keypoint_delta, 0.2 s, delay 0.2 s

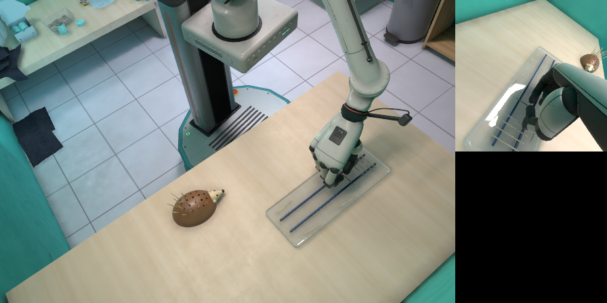R 217 945 515, 17 98 -2, -74 12 -66, 0, tips 24 52 155, 26 81 156, 9 61 105, -14 57 94, -30 55 84. Base. Camera 954, -9 83 55, 99 11 0

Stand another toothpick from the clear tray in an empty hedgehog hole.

R500502500503500503497501497t500505500i500495500m499500500r500501499l500500500 B500500500
